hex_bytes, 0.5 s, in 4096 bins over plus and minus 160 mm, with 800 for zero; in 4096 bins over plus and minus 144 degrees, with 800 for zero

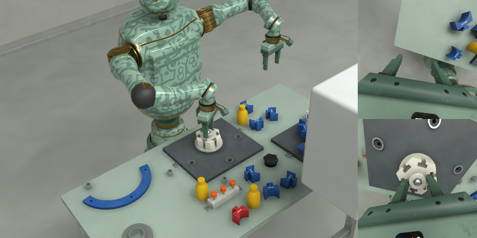R 25 1170 1479, -2 100 1, -41 0 -91, 48. L 347 1088 1856, -1 100 -1, -74 -1 -67, 75. Base. Camera 1244, -5 59 80, 100 8 0

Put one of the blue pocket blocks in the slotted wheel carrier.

68DA3749B800800800912A83D677908037FC8AF517800800800
